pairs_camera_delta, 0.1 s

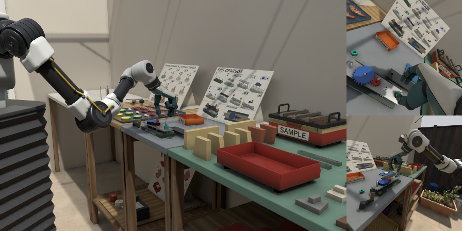R -35 -5 1462, 2 98 21, 86 -12 49, 32, tips 15 23 124, 24 71 125, 6 70 125, -10 40 66, -21 39 59. Base. Camera 386, -1 -98 -20

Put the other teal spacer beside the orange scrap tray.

position x=+4 y=+24 z=-11 rotation rx=+0.0 ry=-0.4 rz=-0.1 grip=-1 thumb thumb_x=+0 thumb_y=-1 thumb_z=+0 index index_x=+0 index_y=-1 index_z=+0 middle middle_x=+0 middle_y=+1 middle_z=+0 little little_x=+0 little_y=+0 little_z=+0 | base forward=+0 left=+0 turn_left=+0.0
